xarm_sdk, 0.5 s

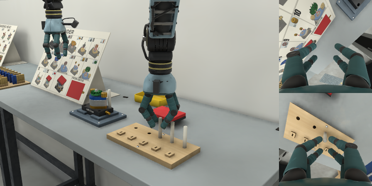R 361 -345 952, 0 0 -100, 50 -86 0, 14, tips 18 -15 131, 19 15 131, -19 15 131, -19 -15 131. L 374 190 1069, 0 0 -100, -79 -61 0, 44, tips 19 30 131, 19 -30 131, -19 -31 131, -19 30 131. Base. Camera -198 -835 1258, 67 68 -29, 71 -70 -1
right.set_servo_cartesian([360.5, -344.8, 952.4, -180.0, -0.2, 30.2])
right.set_gripper_position(107)
right.move_thumb(18.3, -14.9, 131.4)
right.move_index(18.6, 15.3, 131.2)
right.move_middle(-18.6, 14.7, 130.7)
right.move_ring(-18.6, -14.9, 130.7)
left.set_servo_cartesian([373.7, 189.9, 1069.3, 180.0, -0.1, -52.4])
left.set_gripper_position(338)
left.move_thumb(18.6, 30.3, 130.9)
left.move_index(18.6, -30.4, 131.2)
left.move_middle(-18.6, -30.8, 131.4)
left.move_ring(-18.6, 30.1, 131.1)
base.move(0.0, 0.0, 0.0)

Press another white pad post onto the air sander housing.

right.set_servo_cartesian([357.9, -345.9, 952.8, -180.0, -0.2, 30.2])
right.set_gripper_position(112)
right.move_thumb(18.3, -15.9, 131.4)
right.move_index(18.6, 14.7, 131.1)
right.move_middle(-18.6, 15.0, 130.7)
left.set_gripper_position(335)
left.move_thumb(18.6, 29.6, 130.9)
left.move_index(18.6, -30.3, 131.3)
left.move_middle(-18.6, -31.1, 131.3)
left.move_ring(-18.6, 30.1, 131.2)
base.move(0.2, -0.2, 0.0)
